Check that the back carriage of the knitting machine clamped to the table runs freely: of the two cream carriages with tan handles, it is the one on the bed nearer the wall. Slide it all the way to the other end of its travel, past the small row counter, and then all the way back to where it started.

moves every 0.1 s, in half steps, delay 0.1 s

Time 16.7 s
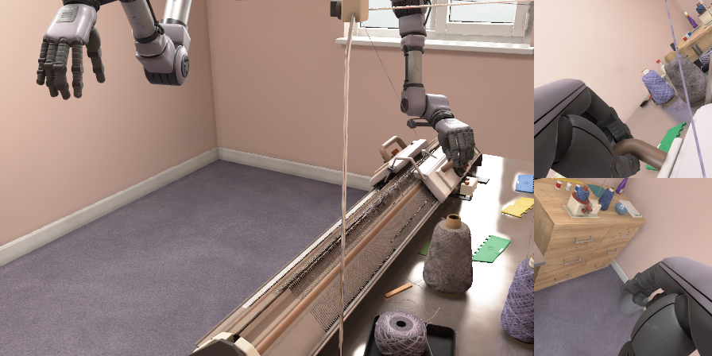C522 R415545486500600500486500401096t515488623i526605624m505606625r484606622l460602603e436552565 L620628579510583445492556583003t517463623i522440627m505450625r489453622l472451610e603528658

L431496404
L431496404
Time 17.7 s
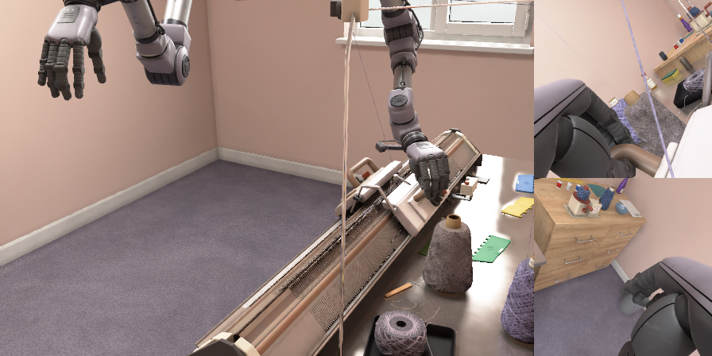C522 R415546486500600500486500401096t515488623i526605624m505606625r484606622l460602603e436552565 L588628533511583445493555583001t511465623i521446625m505452623r489453622l472451610e595549642

L422490389
L424490390
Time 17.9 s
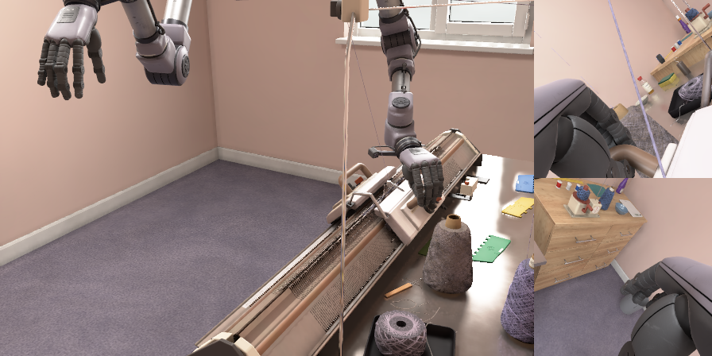C522 R415546486500600500486500401096t515488623i526605624m505606625r484606622l460602603e436552565 L582629523511583445493555583000t510465623i521448625m505453623r489453622l472451610e592554636

L422490389
L424490390
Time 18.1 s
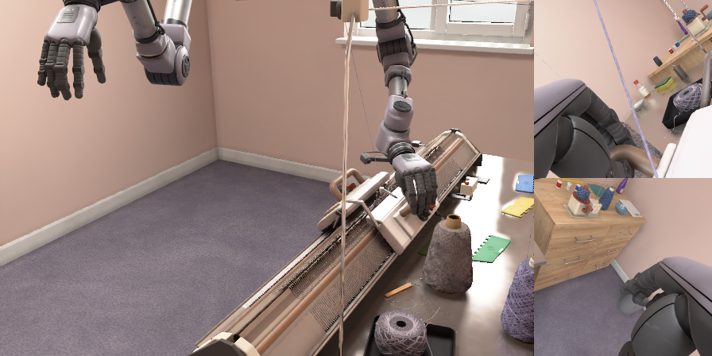C522 R415546486500600500486500401096t515488623i526605624m505606625r484606622l460602603e436552564 L575629513511583446493555583000t510465623i521448624m505453623r489453622l472451610e587559629

L424488390
L424488390
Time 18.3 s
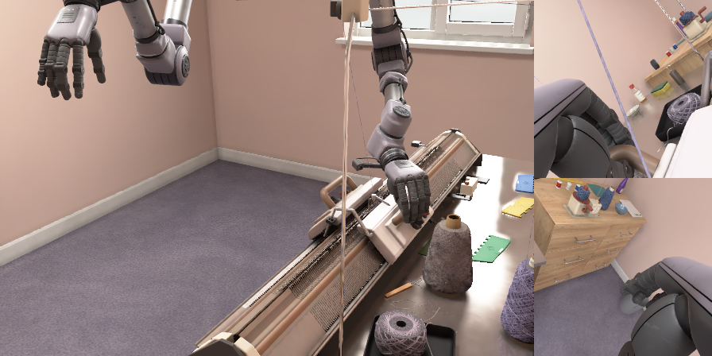C522 R415546486500600500486500401096t515488623i526605624m505606625r484606622l460602603e436552564 L569629503511583446493555583000t510465623i521448624m505453623r489453622l472451610e582563622

L423488387
L424488390
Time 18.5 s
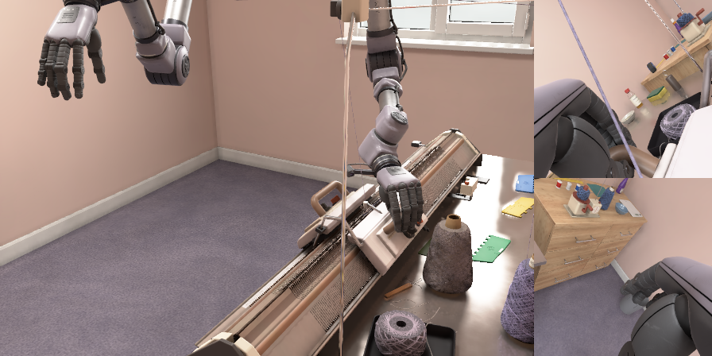C522 R415545486500600500486500401096t515488623i526605624m505606625r484606622l460602603e436552565 L562629493510583445493555583000t510465623i521448624m505453623r489453622l472451610e576566613

L425488393
L428488396
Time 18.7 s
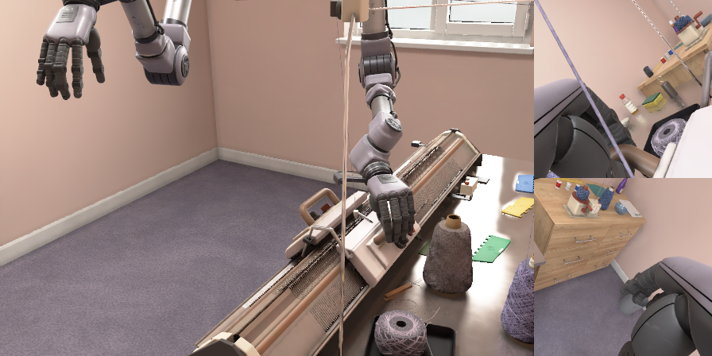C522 R414545486500600500486500401096t515488623i526605624m505606625r484606622l460602603e436552565 L554629482510583445493556583000t510465623i521448625m505453623r489453622l472451610e570568604

L430488401
L433488405t507472488m500504498
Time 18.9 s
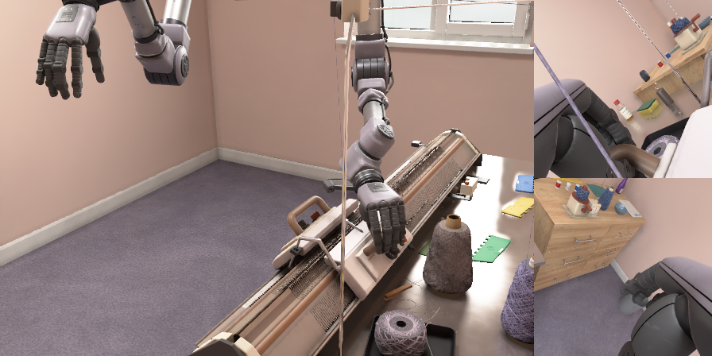C522 R414545486500600500486500401096t515488623i526605624m505606625r484606622l460602603e436552564 L548629472510583445493556583000t510465623i521447625m505453623r489453622l472451610e564569594

L436488411
L442488418
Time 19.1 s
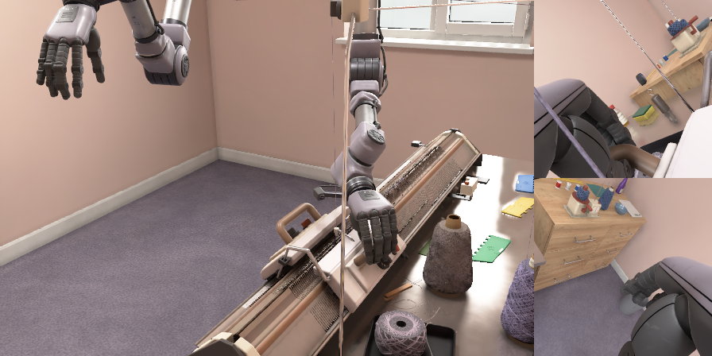C522 R414545486500600500486500401096t515488623i526605624m505606625r484606622l460602603e436552564 L541629463510583445493556583000t510465623i521447625m505453623r489453622l472451610e558568584

L451488433
L461488446
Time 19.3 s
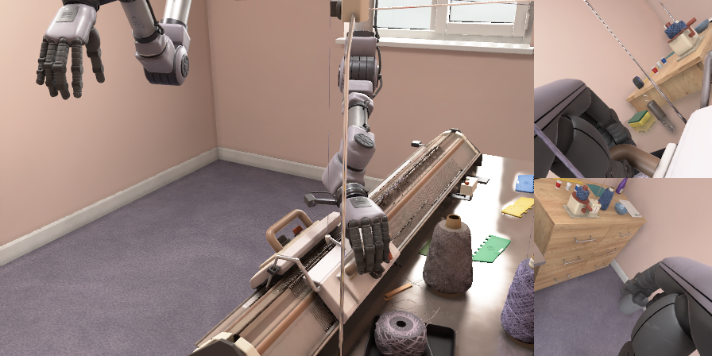C522 R414545486500600500486500401096t515488623i526605624m505606625r484606622l460602603e436552564 L536629456510583445493556583000t510465623i521447625m505452623r489453622l472451610e553565575

L470488459
L477488468
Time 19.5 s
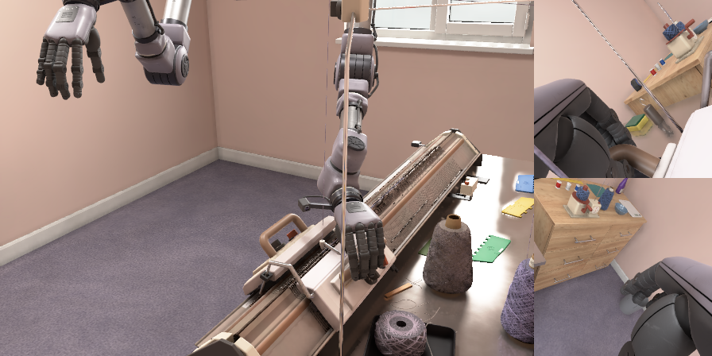C522 R414545486500600500486500401096t515488623i526605624m505606625r484606622l460602603e436552564 L534629451510583445493556583000t510465623i521447625m505452623r489453622l472451610e549563568

L483488479
hold
